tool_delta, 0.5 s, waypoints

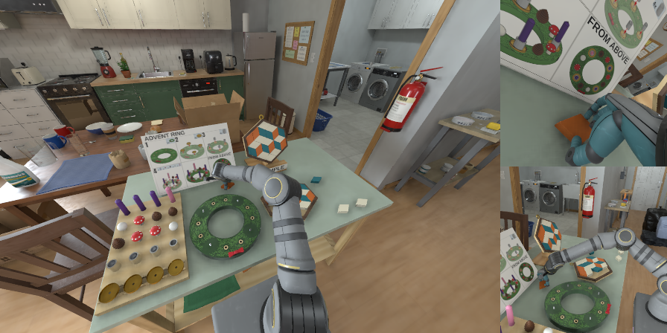R -118 639 632, 0 100 0, 16 0 99, 21, tips 14 15 91, 14 61 91, 6 37 61. Base. Camera 1450, 0 63 78, 100 0 0

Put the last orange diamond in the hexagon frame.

R472489457500500488485t500504499i501495499m500500494 B500500500
